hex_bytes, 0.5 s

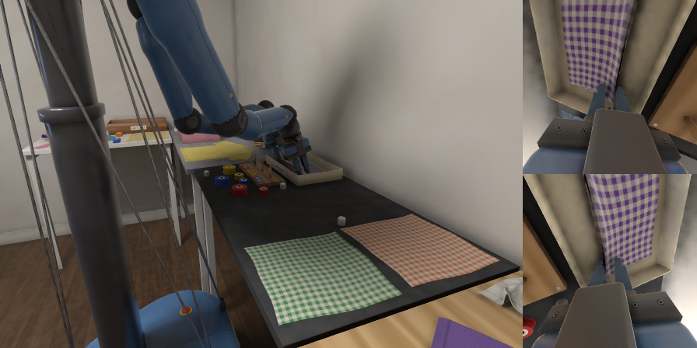R 151 350 1054, 32 94 11, 88 -34 32, 20. L 86 350 1236, 32 94 11, -89 34 -32, 20. Base. Camera 1151, 0 32 95, 100 1 0

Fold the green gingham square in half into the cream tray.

7FF7A47A5800800800C9B7FE8597A3800800800C9C800800800
